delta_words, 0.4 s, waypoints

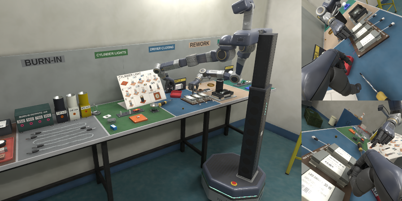R 375 682 1947, -21 94 -28, -74 -34 -58, 0, tips 21 44 80, 17 49 125, 6 43 74, -10 40 66, -22 39 60. L 156 617 1870, 2 100 2, -87 3 -49, 37, tips 15 -11 124, 15 -83 125, 7 -44 74, -10 -40 66, -21 -39 60. Base. Camera 733, -1 36 93, 100 3 0

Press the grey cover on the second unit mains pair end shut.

R left 50 up 15 near 25 tipaway 0t501501501i500499500m500500500r500500500l500499501 L left 1 up 1 away 1 tipaway 1 tipright 1 close 1t499500500i500501500m500500500r500500500l500500500 B500500500
